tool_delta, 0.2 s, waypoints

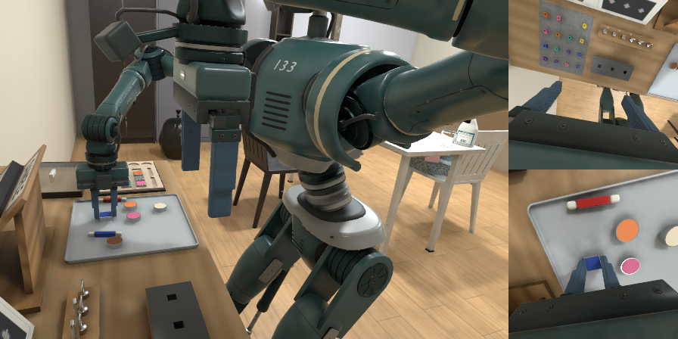R -324 432 790, 1 100 0, 92 -1 40, 27. L -41 146 355, 0 100 0, -37 0 93, 110. Base. Camera 455, 3 34 94, 100 -9 0

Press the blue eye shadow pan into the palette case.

R500500500500500500491
